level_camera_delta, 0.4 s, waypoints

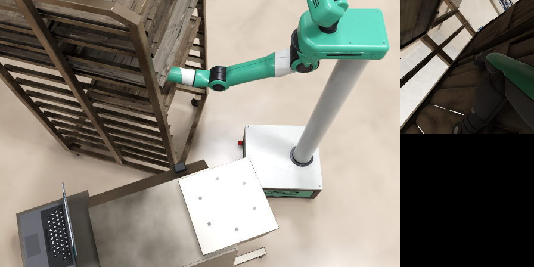R -331 1476 1325, 45 -27 85, -88 3 47, 119, tips 27 -45 130, 30 160 130, 11 161 131. Camera 2758, -3 90 43, 100 4 0

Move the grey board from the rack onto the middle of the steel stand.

R548463487497500502499t491500499i500500500m494499501
